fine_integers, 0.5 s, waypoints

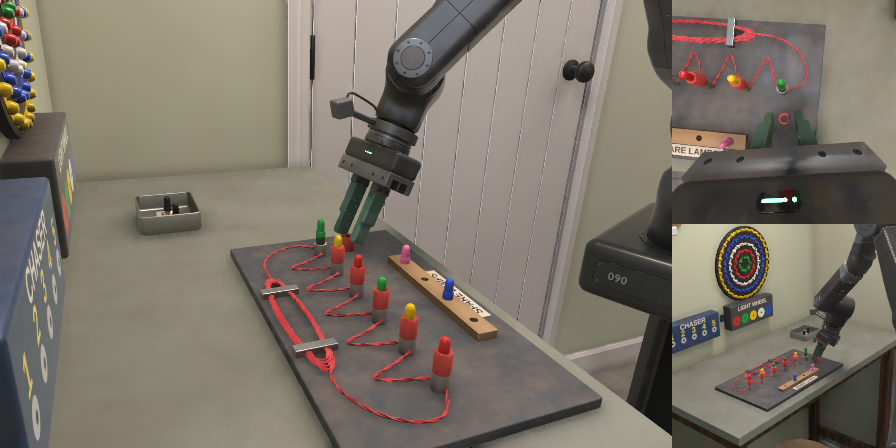R 466 -335 41, 41 -9 -91, -22 -97 0, 30. Base. Camera 983 146 318, -66 -66 -36, -71 70 3
46647,-33467,4076,30023,-3389,6687,2986,0,0,0

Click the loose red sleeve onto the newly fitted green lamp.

46892,-33536,2908,30001,-3375,6709,0,1,-1,0
